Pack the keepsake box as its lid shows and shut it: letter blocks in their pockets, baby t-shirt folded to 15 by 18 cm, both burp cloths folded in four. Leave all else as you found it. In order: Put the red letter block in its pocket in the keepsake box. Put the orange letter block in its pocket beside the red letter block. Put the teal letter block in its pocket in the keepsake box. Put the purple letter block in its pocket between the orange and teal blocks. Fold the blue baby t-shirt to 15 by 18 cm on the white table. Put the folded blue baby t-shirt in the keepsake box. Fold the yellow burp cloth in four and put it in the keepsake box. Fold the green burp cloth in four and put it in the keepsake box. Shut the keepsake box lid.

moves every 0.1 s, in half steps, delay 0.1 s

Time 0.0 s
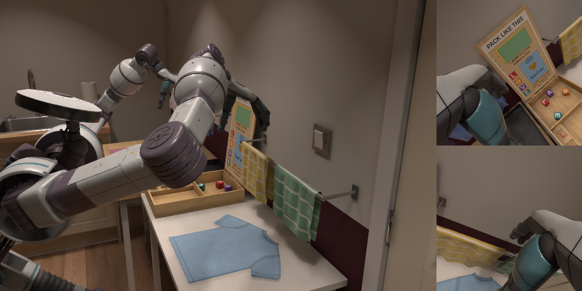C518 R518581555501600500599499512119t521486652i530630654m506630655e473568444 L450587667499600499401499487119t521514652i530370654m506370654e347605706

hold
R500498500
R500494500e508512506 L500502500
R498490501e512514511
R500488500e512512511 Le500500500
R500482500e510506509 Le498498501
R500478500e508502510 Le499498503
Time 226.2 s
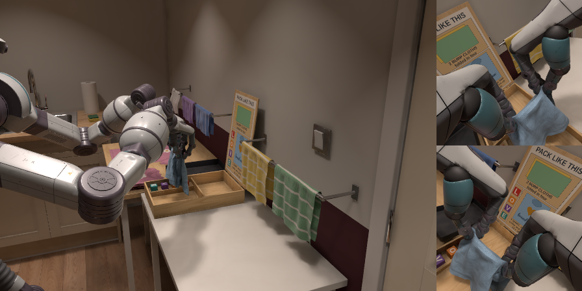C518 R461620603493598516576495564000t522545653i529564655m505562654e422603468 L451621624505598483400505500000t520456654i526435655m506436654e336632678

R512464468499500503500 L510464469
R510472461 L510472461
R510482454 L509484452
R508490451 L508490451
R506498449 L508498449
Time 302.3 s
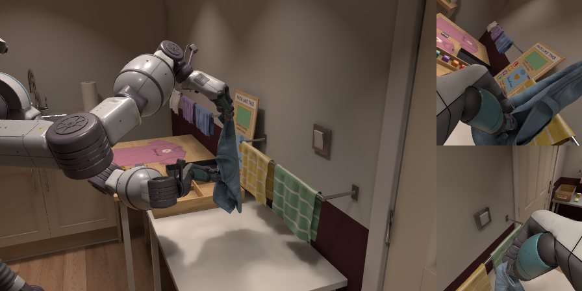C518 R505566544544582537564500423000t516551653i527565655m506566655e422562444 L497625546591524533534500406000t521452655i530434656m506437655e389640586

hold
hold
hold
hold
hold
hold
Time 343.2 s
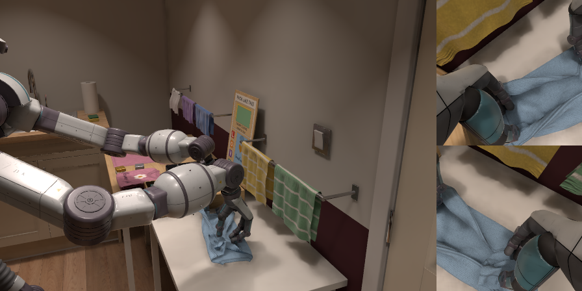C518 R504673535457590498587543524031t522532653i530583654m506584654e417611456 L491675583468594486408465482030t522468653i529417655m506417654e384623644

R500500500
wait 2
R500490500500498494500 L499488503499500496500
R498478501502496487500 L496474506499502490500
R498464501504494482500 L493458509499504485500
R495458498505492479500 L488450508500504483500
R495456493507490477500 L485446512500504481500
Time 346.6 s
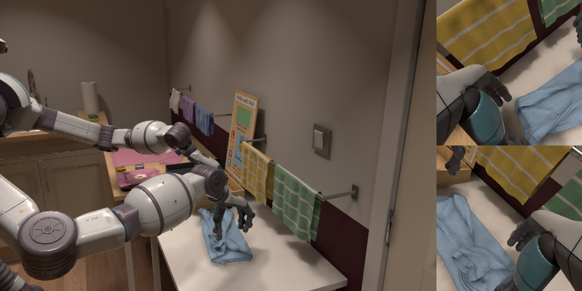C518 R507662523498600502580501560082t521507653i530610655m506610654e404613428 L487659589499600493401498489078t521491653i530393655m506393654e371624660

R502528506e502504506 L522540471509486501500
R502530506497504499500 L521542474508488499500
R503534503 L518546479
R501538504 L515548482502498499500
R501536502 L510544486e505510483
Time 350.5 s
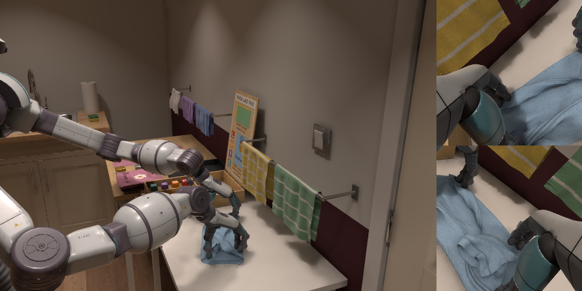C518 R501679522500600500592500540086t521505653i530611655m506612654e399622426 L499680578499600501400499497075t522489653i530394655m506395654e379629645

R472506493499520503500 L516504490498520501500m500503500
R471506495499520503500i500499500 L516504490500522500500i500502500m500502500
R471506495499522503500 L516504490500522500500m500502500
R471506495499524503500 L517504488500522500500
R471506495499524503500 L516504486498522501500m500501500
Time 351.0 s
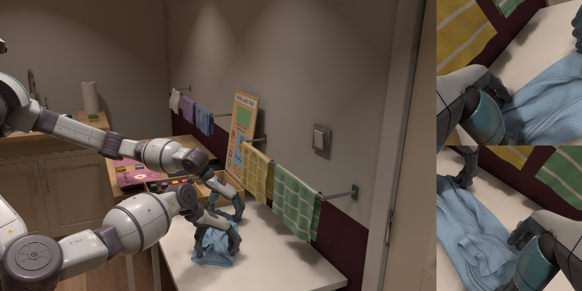C518 R494679520500600500598500522086t521505653i530611655m505611654e395625424 L502680575499600501401499516066t522485653i530399655m506400654e381627644

R471506495499522503500 L517504483498524501500
R472506497499522503500i499499500 L517504483500524500500
R472506499499522503500m500498501 L515504482500522500500
R473506501499522503500 L515504482500522500500
R473506501499522503500 L516506484500522500500
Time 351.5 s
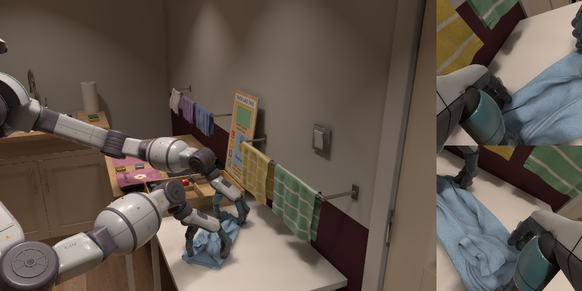C518 R486679519500600500600500502086t521505653i530611654m505611654e392629424 L506680571499600501407499536065t522485653i530399655m506401654e385624641

R473506501499522503500 L515506482500522500500
R475506502499520503500m501499500 L512504481498520501500
R478506503499520503500i500500501 L511504482498518501500
R480506503501518502500 L511506483500518500500
R480506503501516502500 L511506483500518500500
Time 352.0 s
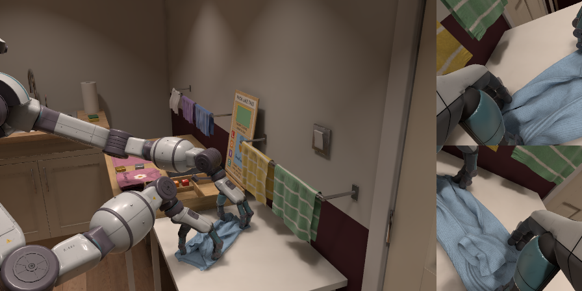C518 R480679520500600500599500483086t521505653i529611655m506611655e390633426 L509680567500600501415499552065t522485653i530399655m506402654e389622636

R482506504499516503500m500500501 L509504484501516502500
R486506503499514503500i501500499 L507504485501514502500
R489506504499512504500m499500500 L508506487500512500500
R489506504501510504500 L506506487500510500500
R491506503501508502500 L503504490500508500500
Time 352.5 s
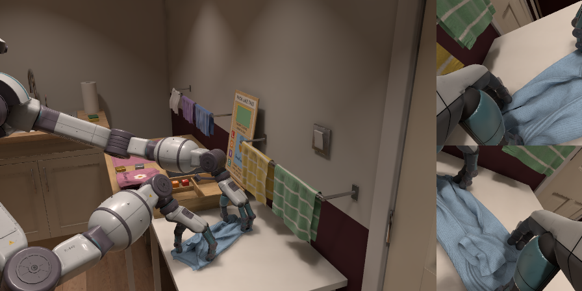C518 R476679521500600500596500471086t521505653i530611654m506612655e390636428 L511680563500600501422499563065t522485653i530399655m506402654e392621632

R492504501501508502500 L504504492500508500500
L502506495
R496504501i499499500 L502506495
R498506501499502503500m500498500 L501506497501502502500
hold
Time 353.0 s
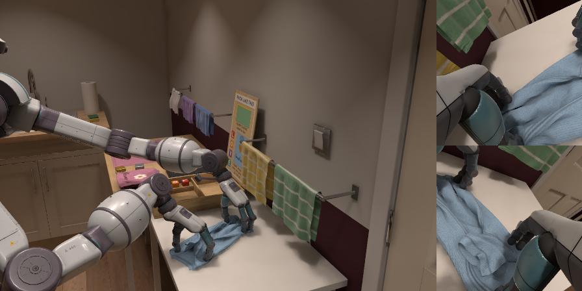C518 R475679521500600500594500467086t521505653i530611654m506612654e390637430 L512680562500600501425499566065t522485653i530399655m506402654e393621630

hold
R500504500
hold
Lm500500501
Lt499503500i500497500m500496501
Lt499510500i500490500m500488501
Rm500500501 Lt500515500i500484500m500482501
Ri500500501 Lt500514500i500486500m500483500
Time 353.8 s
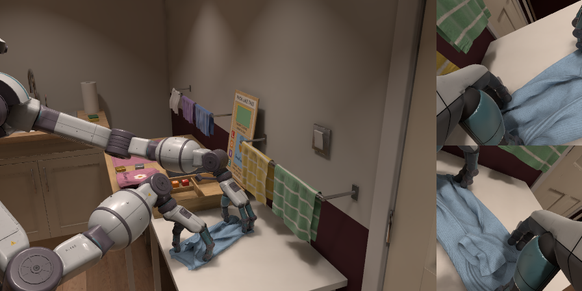C518 R475679521500600500594500467086t521505653i530611654m506611654e390637430 L512680562500600501425499566077t521491653i530393655m506395654e393620629

Lt500511499i500490499m500486499
Lt500508499i500494499m500490499
Ri501500500 Lt500504499m500493500
Lt500499501
Lt500497501m500498501
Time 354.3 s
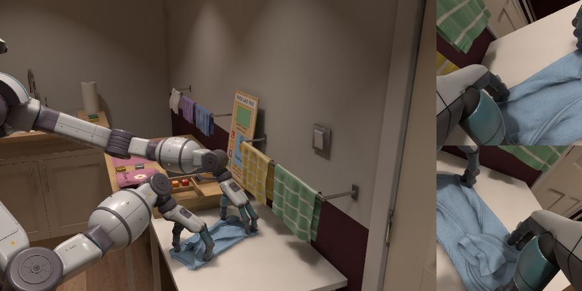C518 R475679521500600499594500467086t521505653i530611655m506611655e390637430 L512680562500600501425499566107t521505653i530379654m506378654e393621629

hold
Lt500494501i500505501m500502501
Lt500489501i500509502m500505501
Ri500500499 Lt501483501i500512502m500507500
L500504500
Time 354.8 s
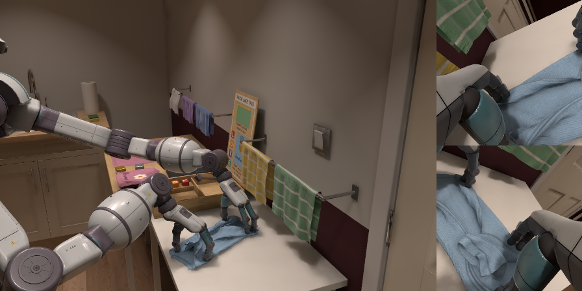C518 R475679521500600500594500467086t521505653i530611655m506611655e390637430 L512680562500600501425500566093t521496654i530384655m506380655e393621629

Rm500500499 Lt500494500i500506500m500504500
Ri499500500 L500506500t500501499m500503500
Rm500501500 Lt500504499i500501499
Lm500502500
Li500501499m500503500
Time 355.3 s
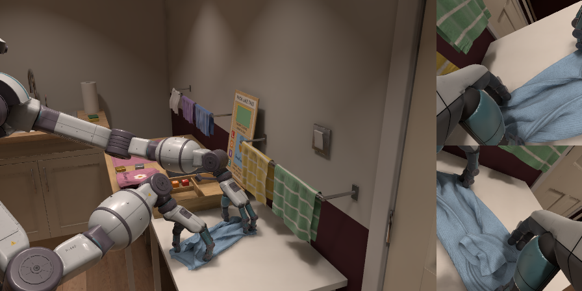C518 R475679521500600500594500467086t521505653i530611654m506611654e390637430 L512680562500600501425499566081t522489654i529390655m506386654e393621629

R500498500 L500498500
R500484500 L500484500t500501500
R500470500 L500472500
R501464502 L500464500m500501500
R500472500 L500470500t500504499i500499500
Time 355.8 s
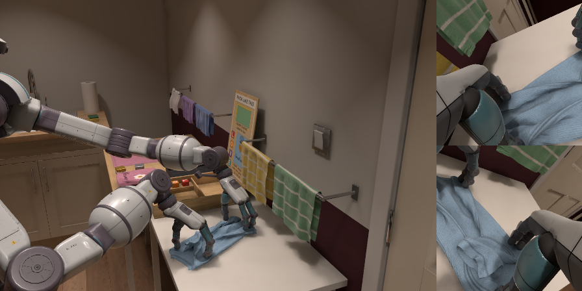C518 R475675521499600500594501467086t521505653i529611654m506612654e391636430 L512677562499600501425499567080t522491654i529391654m506389654e393619630

R500486500 L500484500t500507499i500495500m500497500
R500496500 Lt500510499i500492500m500493500
Lt500508500i500492500m500493500
L500500500
hold
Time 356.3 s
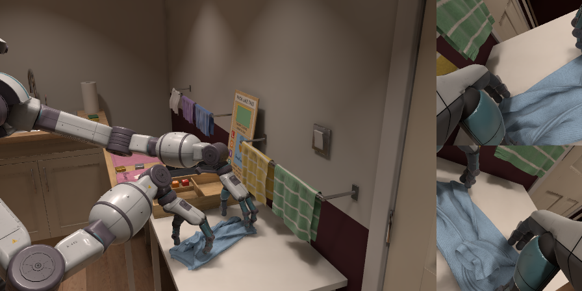C518 R475672521499600500594501466086t521505653i529611654m506612654e392635430 L512674562499600501425499567098t522501653i530383655m506383654e394618631

R500500500
R500498500 L500498500
L500496500
hold
hold
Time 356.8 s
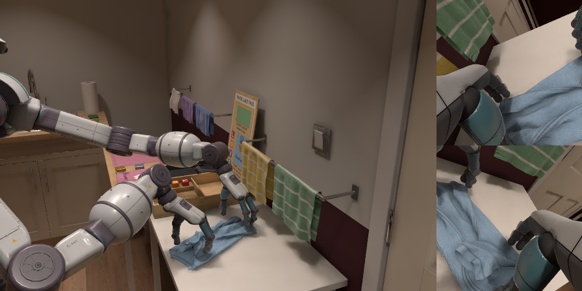C518 R475672521499600500594501467086t521505653i529611654m506612654e392635430 L512673562499600501425499567100t522502653i530382654m506382654e394618631

R500500500500498500500t500502500i500499500 Lt500498500i500501500m500501500
R507498502502492499500t500506500i500495500m500496500 L499498503500494500500t500495500i500504500m500504500
R516494503502484499500t500509500i500492500m500493500 L496496506498488501500t500492500i500508500m500508500
R527490503502474499500t500511500i500490500m500490500 L490492508496480499500t500490500i500510500m500510500
R534488505504468499500t500511500i500489500m500489500 L489490510496476499500t500489500i500510500m500511500
R536488506506466500500t500511500i500489500m500489500 L489490510496474499500t500489500i500510500m500511500
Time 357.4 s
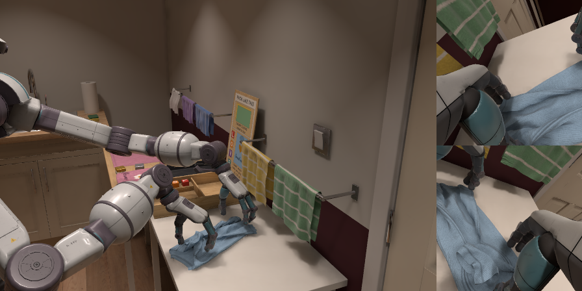C518 R477671522499600500597501475074t521511653i529605654m506607655e392633428 L511672563499600500422499562088t522496653i529388654m506388654e392619634

R536486506506464500500t500510500i501489500m500489500 L489490510496474501500t500489500i500511500m500511500
R538488506506464498500t500509500i501490500m500489500e506474481 L487492511496474501500t500489500i500511500m500511500
R536490506506464498500t500507500i500496500m500495500 L489490510496476499500t500491500i500511500m500511500
R536488506506464500500t500501500i500496500m500495500 L488492513496474499500t500491500i500511500m500511500
R537488508506464500500t500501500 L487492511496474501500t500492500i500505500m500504500
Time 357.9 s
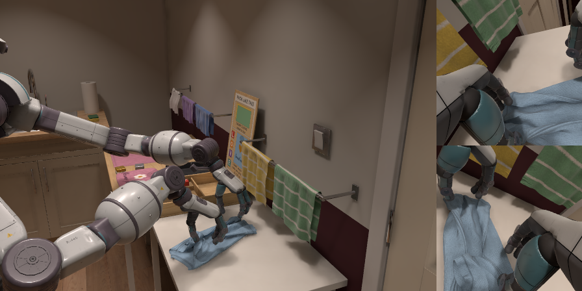C518 R486668523499600503600501506041t521527653i530588654m506589655e394627424 L508669565499600496409501541054t522479653i529405655m506405654e388621639

R537490508506464498500i500499500m500499500 L488492508496474501500t500498500i500504500m500504500
R536492511506464498500t501510499i500494499m500497499 L491492510496474499500t500498500
R536492513506464500500t500501500i500500501m500499500 L491494510496474499500i500502500m500501500e489506512
R538492518506464500500t500503500i500498500m500498500 L488496508496474501500t500491499i500506499m500503500
R543494527506464500500t499497501i500503501m500501501 L488496508496472499500t500498500i501500500m499500500
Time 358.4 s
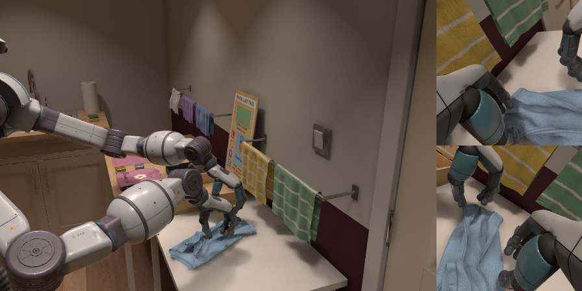C518 R496665526497600507591500542030t522533652i530583654m506585654e398622425 L505667568501600491401502516037t522472653i529414655m506414654e384624642

R548498534505464502500i500501500m500501500 L487498506496470499500t500496500i500503500m500502500
R549500538505466502500 L487498506497470499500t499503500i500497500m500499500
R549502542505466502500 L487498506497470499500
R547504545505464502500 L487502505497470499500i500498500
R547502545504464501500 L489500504495470498500
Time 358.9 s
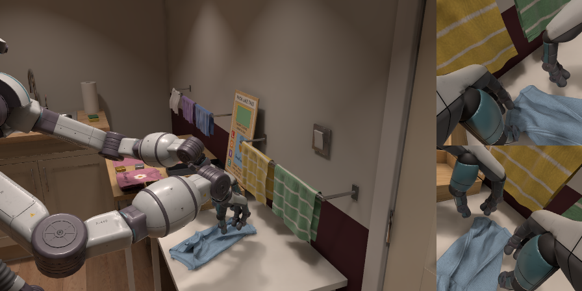C518 R508665536492599510573499569035t521530653i530585655m506586654e407619439 L502666570504599488401503489034t521469653i530415654m506415654e381628643

R547504545503466501500 L489502504495468498500
R547504543503466501500 L489504504497470499500e497512491
R542500541504468501500 L491500503497474499500
R535502532503474501500 L491500505497478499500
R528504524500482500500 L492502501498482501500
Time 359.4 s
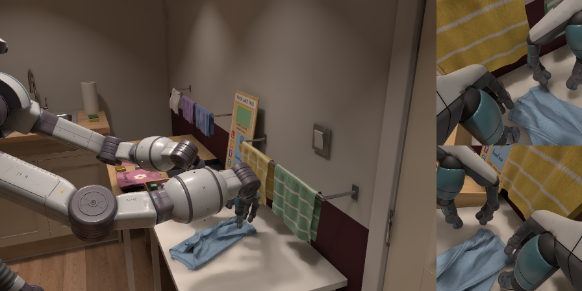C518 R519665546487599510550497587035t521530653i530585655m506586654e418612466 L500666571509599486407504464035t521470653i530414654m506414654e380632640

R519500519500486500500 L496500499500488500500
L497500499500494500500
hold
R501502497499500498500
hold
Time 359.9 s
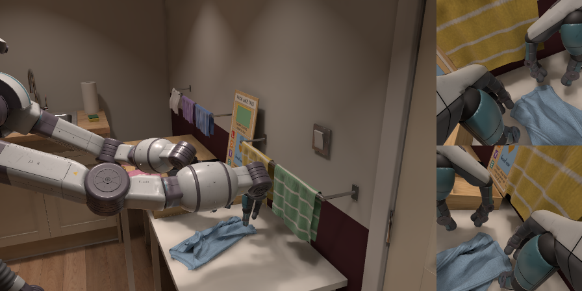C518 R524665551485598510538497593035t521530653i530585655m506586654e422605480 L498666572511598486412503453035t521470653i530414654m506414654e379634639

hold
hold
hold
R495512510501508502500 L517512494499494498500
R490524520503514503500 L533526491499490496500
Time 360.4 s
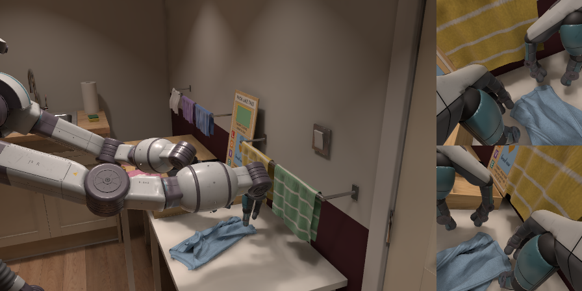C518 R524665551485598510537496593035t521530653i530585655m506586654e422605480 L498666572511598486412503453035t521470653i530414654m506414654e379634639

R489536523505516502500 L538538489499488496500
R493536517505516502500 L537540491499490496500
R494542513e492520496 L523544494499494496500e505508477
R496546508 L509544497e499510490
R499530503 L503530501
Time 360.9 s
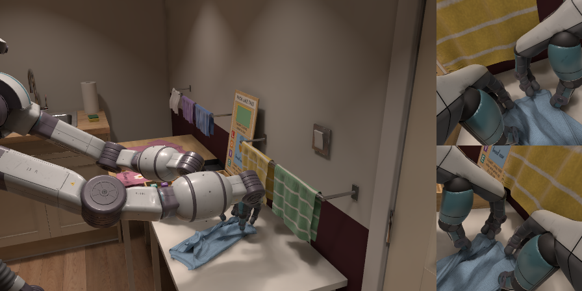C518 R522674556484598514548495587035t521530653i530585655m506586654e419612478 L507675569515598486416505446035t521470653i530414654m506414654e382636630

hold
hold
hold
hold
R501502502 L500502500
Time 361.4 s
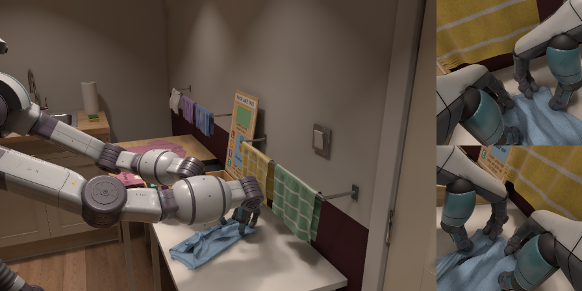C518 R522678556484598515548495587035t521530653i530585655m506586654e419613479 L507679569515598486416505446035t521470653i530414654m506415654e382637630

hold
L500502500
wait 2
Lt501500501
L500502500
R498504501 L502504499
L502506499
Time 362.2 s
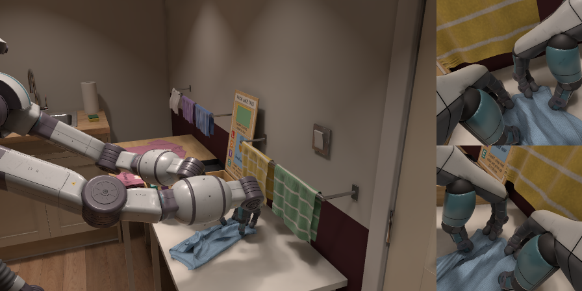C518 R522678557484598515548495587035t521530653i530585655m506586654e419613480 L507679569515598486416505446035t522470654i530414654m506415654e382637630

R500504500 L502506499
R500504500 L500506500
R500506500t501500499
R500506500 L500506500
L502506499t500501500
R501506502t500499500
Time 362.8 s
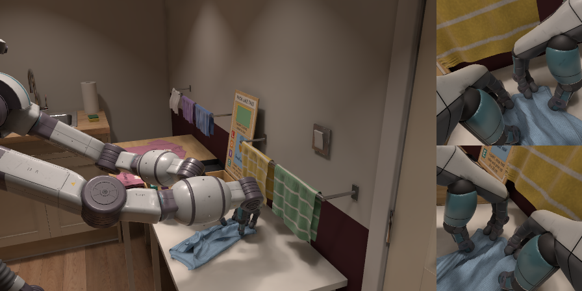C518 R521678557485598515548495587034t522531653i530585655m506586654e419614480 L507680569515598486416505446034t522469654i530414654m506415654e382637630

L502508499
R500506500
Rt500499501
Lt499501500
hold
R500508500m499500501
hold
Lt500502500
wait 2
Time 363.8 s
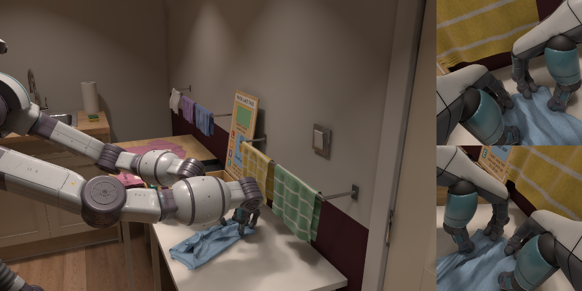C518 R521678557485598515548494588034t522530653i530585655m505585655e419614480 L507680569515598485416505446035t521470653i530414654m506415654e382637629

Rt500501500i500498500m500498500 L500506500t500500501m500501500
R499508498t500505500i500494500m501495500 Lt500496500i500504500m500504500
R499508496 L499508498t500496500
R499508496t500505500i500494500m500495500 L497508497t500495500i500504500m500504500
R499508496t499504500i500494500m500495500 Lt500496500i500504500m500504500
R499508496t499504500i500494500m500495500 L497508499t500496500i500504500m500504500
R498508494t499505500i500494500m500495500 L497510499t500496500i500504500m500504500
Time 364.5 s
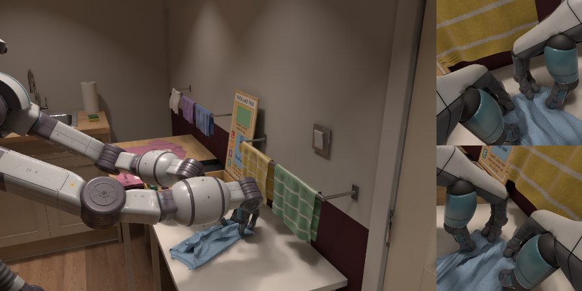C518 R521678556485598515548494588022t522535653i530577655m506579654e418614479 L506680568515598486416505446025t522464653i530419654m506420654e381638630

R498508494t500505500i500494500m500496500 L497510497t500496500i500504500m500505500
R498510494t500505500i500494500m500496501 Lt499496500i500504500
R497510497t499505500i500493500m500496501 L499508498t499496500i500504500m500505500
R497510497t499506499i500493499m500495500 L497508499t499496500i500505500m500505500
R499510496t499506500i500492499m500494500 L497510497t500495500i500505500m500505500
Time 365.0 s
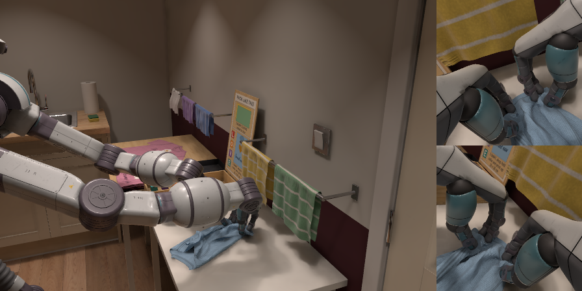C518 R520678555485598515548494587009t522541654i530569655m506572655e418615477 L506680568516598486416505446013t522459653i530425654m506426654e381638630

R498510494t500506500m500495500 L497510497t500495500i500505500m500505500
R498510494t500506500m500495500 Lt499495500i500505500m500505500
R498512494t500508499m500494500 L497510499t499495500i500506500m500505500
R499510496t500503499 Lt499494500i500506500m500506500
Rt500509498i499493498m500498499 Lt500493499i500507499m500507499
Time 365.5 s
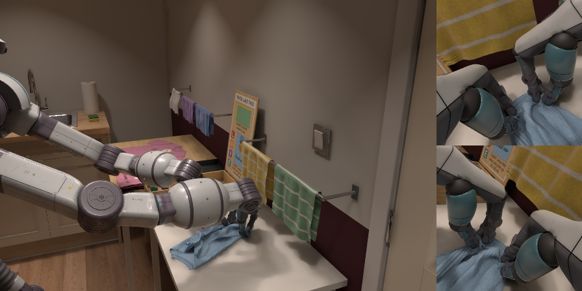C518 R520678554485598515548494588000t522545655i530565656m506565655e418616475 L505680567516598486416506446002t522454654i530432655m506432655e381639630

Rt501520494i499486495m500496497 Lt500493498i500506498m500504498
Rt503530489i498480492m501493496 Lt501481494i499514495m501508496
Rt503533486i498477490m501492496 Lt502471489i499520492m501511494
L500510500t503467487i499523491m501513494
hold
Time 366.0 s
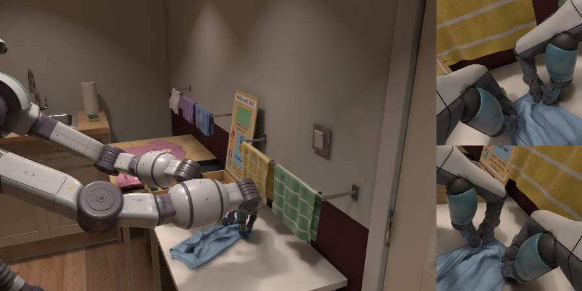C518 R520678554485598515548494587000t521547654i529564655m506562653e417616475 L505680567516598486416506446000t522453654i530434656m506435655e381639630

Lt503467486i499522490
Li500523490
Lt504466486
hold
hold
